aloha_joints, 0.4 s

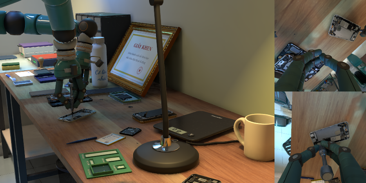R joints 135 51 -117 103 107 -56 54, 496 -99 56, 1 0 -100, 96 26 1, 3, tips 0 -9 145, 12 9 146, -12 13 145. L joints 107 35 -73 60 -77 93 -90, 563 49 56, -29 -12 -95, -70 -65 29, 0, tips 0 6 145, 12 -4 146, -12 -3 146. Torso joints 380. Base. Camera 172 -1256 391, 43 87 -25, 90 -45 -2
[1.865, 0.614, -1.272, 1.044, -1.349, 1.621, -1.576, 0.00, 0.000, 0.006, 0.145, 0.012, -0.004, 0.146, -0.012, -0.003, 0.146, 2.351, 0.884, -2.043, 1.806, 1.871, -0.980, 0.951, 0.02, 0.000, -0.009, 0.145, 0.012, 0.009, 0.146, -0.012, 0.013, 0.145, 0.380, 0.000, 0.000, 0.000]

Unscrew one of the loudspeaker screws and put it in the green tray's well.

[1.865, 0.614, -1.272, 1.044, -1.349, 1.621, -1.576, 0.00, 0.000, 0.004, 0.144, 0.012, -0.002, 0.145, -0.012, -0.002, 0.146, 2.347, 0.882, -2.044, 1.807, 1.867, -0.977, 0.954, 0.00, 0.000, 0.005, 0.138, 0.012, 0.004, 0.144, -0.012, -0.004, 0.137, 0.380, 0.000, 0.000, 0.000]
